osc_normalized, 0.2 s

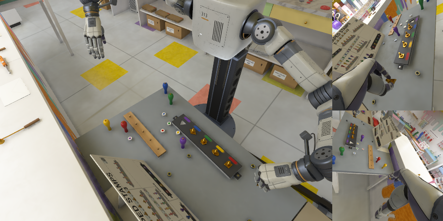R 540 -319 1113, 0 0 -100, 65 76 0, 96, tips 15 -12 123, 21 106 124, 4 106 125, -13 107 122, -28 104 102. L 499 531 937, 2 -2 -100, -63 78 -3, 3, tips 15 -33 124, 16 -58 126, 6 -44 67, -10 -41 60, -21 -41 54. Base. Camera 885 500 1638, -42 -48 -77, -71 70 -5

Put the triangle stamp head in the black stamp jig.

[0.000, 0.000, 0.000, 0.000, 0.000, 0.000, -1.00, 0.000, 0.000, 0.000, 0.000, 0.000, 0.000, 0.000, 0.000, 0.000, 0.000, 0.000, 0.000, 0.000, 0.000, 0.000, -0.017, -0.256, 0.061, 0.001, -0.003, 0.044, 1.00, 0.000, 0.000, 0.000, 0.000, 0.000, 0.000, 0.000, 0.000, 0.000, 0.000, 0.000, 0.000, 0.000, 0.000, 0.000, 0.000, 0.000, 0.000]
